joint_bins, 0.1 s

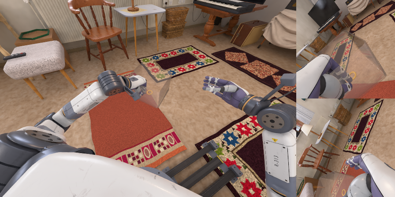R joints 22 28 -12 126 -123 60 -88, 523 -68 709, 10 99 -9, 94 -12 -31, 96, tips 15 -12 123, 21 106 124, 4 106 125, -13 107 122, -28 104 102. L joints 17 48 -17 137 35 -76 31, 482 207 584, 24 -8 -97, -93 27 -26, 0, tips 15 -38 124, 22 -51 126, 3 -49 125, -12 -47 122, -27 -48 109. Torso joints 305. Head 22 50. Camera 121 29 1012, 59 24 -77, 38 -93 0

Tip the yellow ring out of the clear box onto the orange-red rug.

128 128 128 128 128 128 128 255 128 128 128 128 128 128 128 128 128 128 128 128 128 128 128 128 128 128 128 128 128 128 0 128 128 128 128 128 128 128 128 128 128 128 128 128 128 128 121 128 128
